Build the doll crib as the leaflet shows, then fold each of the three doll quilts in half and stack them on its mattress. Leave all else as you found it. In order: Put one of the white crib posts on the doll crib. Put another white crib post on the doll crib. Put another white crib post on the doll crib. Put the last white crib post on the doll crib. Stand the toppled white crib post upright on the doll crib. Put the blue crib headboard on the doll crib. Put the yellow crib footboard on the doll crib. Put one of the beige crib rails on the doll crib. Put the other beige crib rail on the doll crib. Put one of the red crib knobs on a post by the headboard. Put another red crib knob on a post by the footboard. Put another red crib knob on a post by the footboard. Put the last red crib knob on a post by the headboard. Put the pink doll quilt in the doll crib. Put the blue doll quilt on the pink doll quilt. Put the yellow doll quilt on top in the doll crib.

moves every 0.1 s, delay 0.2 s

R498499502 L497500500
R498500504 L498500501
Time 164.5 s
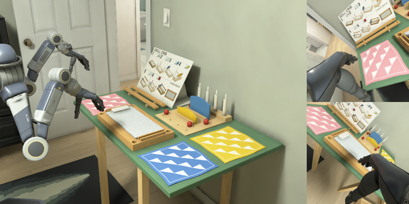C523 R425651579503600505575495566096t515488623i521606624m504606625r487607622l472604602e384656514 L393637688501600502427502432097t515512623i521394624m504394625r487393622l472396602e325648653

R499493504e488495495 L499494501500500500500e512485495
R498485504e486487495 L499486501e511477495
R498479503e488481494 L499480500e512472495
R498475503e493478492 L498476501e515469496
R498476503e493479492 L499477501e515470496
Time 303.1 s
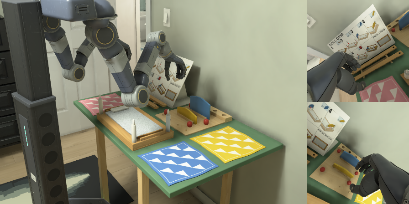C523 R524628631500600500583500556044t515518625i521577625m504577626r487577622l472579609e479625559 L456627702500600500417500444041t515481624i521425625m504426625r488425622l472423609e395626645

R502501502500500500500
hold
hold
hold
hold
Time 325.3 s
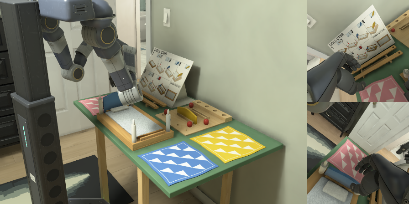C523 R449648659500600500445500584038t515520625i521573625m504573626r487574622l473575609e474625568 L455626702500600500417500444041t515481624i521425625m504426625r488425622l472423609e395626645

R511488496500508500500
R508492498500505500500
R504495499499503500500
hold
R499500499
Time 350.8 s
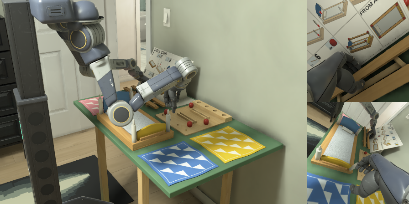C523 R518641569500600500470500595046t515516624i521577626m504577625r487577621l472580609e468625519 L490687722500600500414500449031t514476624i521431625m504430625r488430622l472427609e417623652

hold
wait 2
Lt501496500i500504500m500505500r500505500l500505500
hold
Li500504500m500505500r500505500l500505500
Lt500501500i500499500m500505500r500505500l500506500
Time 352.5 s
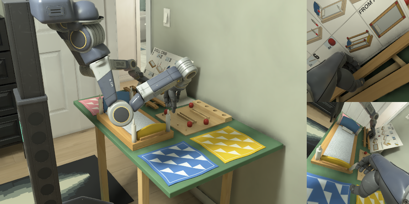C523 R518641569500600500470500595046t515516624i521577626m504577625r487577621l472580609e468625519 L490688722500600500414500450022t516471624i521435625m504436625r487437622l472438609e417623652

hold
hold
hold
hold
L499498499
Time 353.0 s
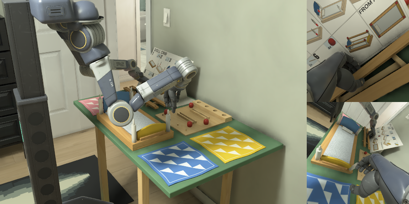C523 R518641569500600500470500595046t515516624i521577626m504577625r487577621l472580609e468625519 L490688722500600500414500449021t516471624i520435625m504436625r487437622l472438609e417623652

L499496499
L499494499t499483495
L498492499
L498490499
L498488499
L498487498
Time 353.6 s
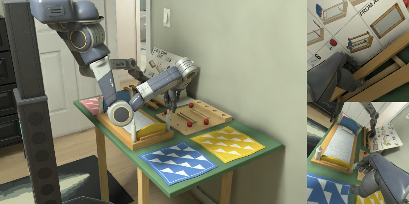C523 R518641569500600500470500595046t515516624i521577626m504577625r487577621l472580609e468625519 L489686722500600500414500449022t515471624i520435625m504436625r487437622l472438609e417623652

L498486497
L499482496
L499477494
L499471491500501500500
L499468488
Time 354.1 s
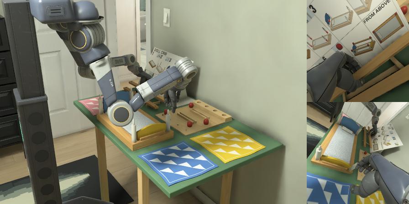C523 R518641569500600500470500595046t515516624i521577626m504577625r487577621l472580609e468625519 L489679720500600500414500449022t515471624i520435625m504436625r487437622l472438609e416624650

L500468484500501500500
L501470480
L501474476500501500500
L502478472
L502482470
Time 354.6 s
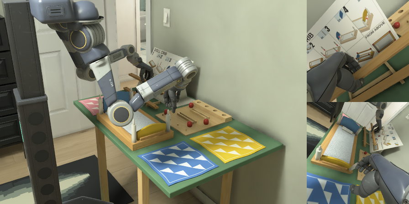C523 R518641569500600500470500595046t515516624i521577626m504577625r487577621l472580609e468625519 L489662713500600500413500451022t515471624i520435625m504436625r487437622l472438609e414626646

L502486468499501500500
L503488467
L503489467
L503490466500501500500
L503490466t498483495
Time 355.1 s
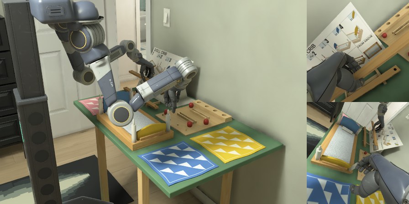C523 R518641569500600500470500595046t515516624i521577626m504577625r487577621l472580609e468625519 L491653696500600500412500452022t515471624i520435625m504436625r487437622l472438609e410628640

L502491465
L502492466
L502493466500501500500
L501495465
L500496465
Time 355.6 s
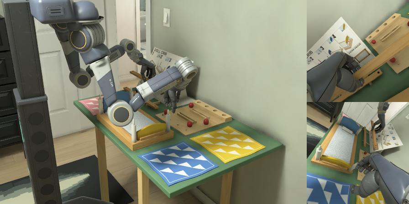C523 R518641569500600500470500595046t515516624i521577626m504577625r487577621l472580609e468625519 L492648677500600500412500453022t514472624i520435625m504436625r487437622l472438609e406630635

L500497465499500501500
L500498465
L499499465
L499499465
L499500465
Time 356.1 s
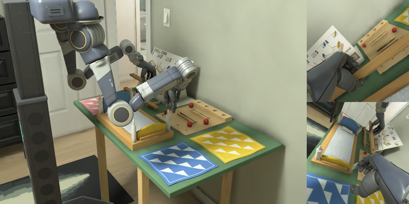C523 R518641569500600500470500595046t515516624i521577626m504577625r487577621l472580609e468625519 L493646657500600500412499453022t514472624i520435625m504436625r487437622l472438609e402631631

L498502468500501501500
L498505471
L499508478
L499509485
L499507491
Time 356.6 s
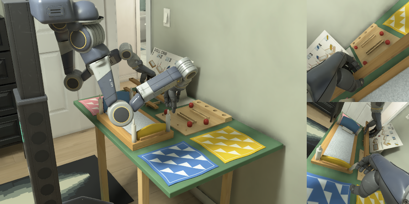C523 R518641569500600500470500595046t515516624i521577626m504577625r487577621l472580609e468625519 L493647639499600500411499454022t514472624i520435625m504436625r487437622l472438609e400631630

L499505495
hold
hold
hold
hold
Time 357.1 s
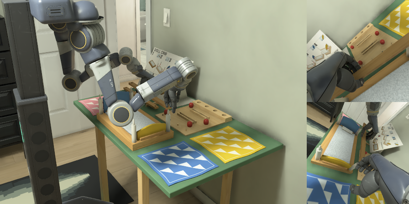C523 R518641569500600500470500595046t515516624i521577626m504577625r487577621l472580609e468625519 L493651634499600500411499454022t514472624i520435625m504436625r487437622l472438609e398632629

hold
L498499501
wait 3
L499500500500499500500
L499501500
L500502500500499500500
L500503500499499501500
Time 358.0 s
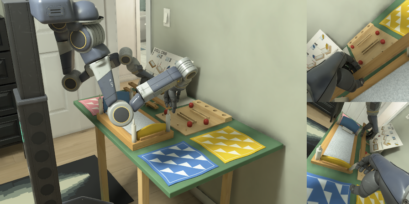C523 R518641569500600500470500595046t515516624i521577626m504577625r487577621l472580609e468625519 L492651634498600500412498453022t514472624i520435625m504436625r487437622l472438609e398632629

L499502500499499501500
L499502500500498501500
L499502500
hold
hold
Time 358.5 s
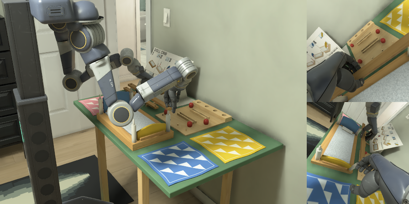C523 R518641569500600500470500595046t515516624i521577626m504577625r487577621l472580609e468625519 L493653634497600499413497451022t514472624i520435625m504436625r487437622l472438609e399632629

hold
L499500500
L499501499
L499502499
L499503500
L499503500
L499503500
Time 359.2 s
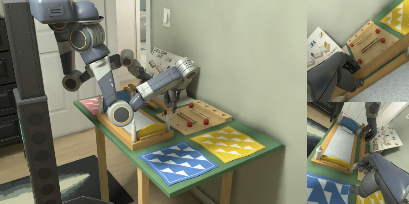C523 R518641569500600500470500595046t515516624i521577626m504577625r487577621l472580609e468625519 L493654634497600499413497451022t514472624i520435625m504436625r487437622l472438609e399632629

L499503500
L498503500
L498502500
L499502500t500482495i500509498m501504499r501504499
L499503500
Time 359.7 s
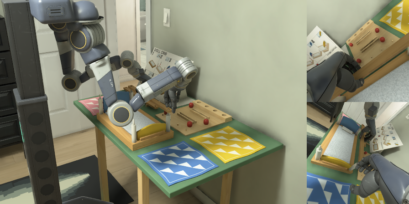C523 R518641569500600500470500595046t515516624i521577626m504577625r487577621l472580609e468625519 L493656634497600499413497451022t514472624i520435625m504436625r487437622l472438609e398632629

L499503500
L499502500
L499502500
L499503500
L499503501
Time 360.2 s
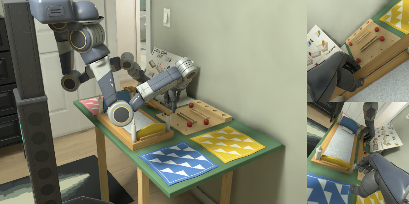C523 R518641569500600500470500595046t515516624i521577626m504577625r487577621l472580609e468625519 L493658634497600499413497451022t515471624i521435625m504435626r488437622l472438609e397632629

L499503501
L499503500
L499503500
L499502500
L498502500
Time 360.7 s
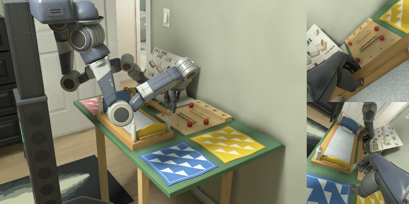C523 R518641569500600500470500595046t515516624i521577626m504577625r487577621l472580609e468625519 L493660634497600499413497451022t515471624i521435625m504435626r488437622l472438609e397632629

L498503500
L499503500
L499505500
hold
L499499500500500500500
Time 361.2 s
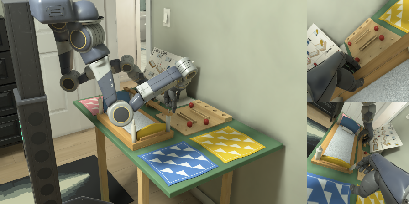C523 R518641569500600500470500595046t515516624i521577626m504577625r487577621l472580609e468625519 L493661634497600499413497451022t515471624i521435625m504435625r488437622l472438609e396632629

hold
L499500500
hold
Lt501483494
hold
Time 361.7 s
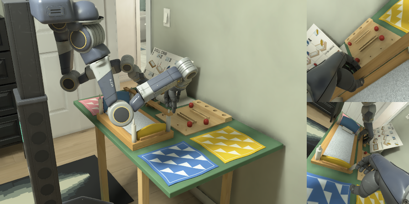C523 R518642569500600500470500595046t515516624i521577626m504577625r487577621l472580609e468625519 L493661634498600499413498451022t515471624i521435625m504435626r488437622l472438609e396632629

L498500500499500501500t501488497i500506498m500503499r500503499
Lt500496500i500502500m500501500r500501500
L499500500500500500500t500501500i500499500m500499500r500499500l500499500
Lt500502500i500498500m500497500r500497500l500497500
Lt500503500i500496500m500496500r500496500l500496500
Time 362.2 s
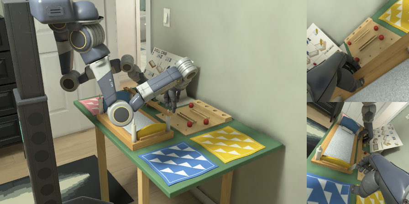C523 R518641569500600500470500595046t515516624i521577626m504577625r487577621l472580609e468625519 L493661634497600498413496451023t515472624i521435625m504435626r488437622l472438609e396632629

Lt500504500i500495500m500495500r500495500l500494500
Lt500507500i500493500m500493500r500490500l500489500
Lr500492499l500489500
Lt500503500
Lr500499500
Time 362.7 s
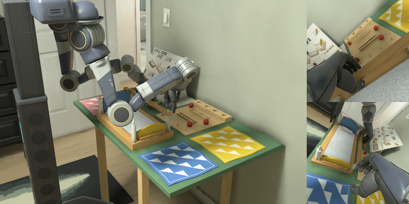C523 R518641569500600500470500595046t515516624i521577626m504577625r487577621l472580609e468625519 L493661634497600499413497451035t515478624i521428626m504429626r488429622l472430610e396632629

hold
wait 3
L499493500
L499485501500500499500
L500478505500500498500
L500476512501500498500
